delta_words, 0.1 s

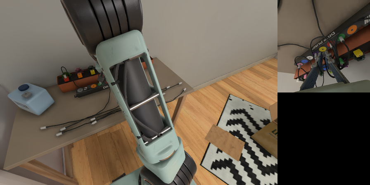R -166 482 623, -1 85 53, -100 -1 -1, 11. Base. Camera 1347, 0 71 70, 100 0 0

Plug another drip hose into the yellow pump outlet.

R close 11 B500500500
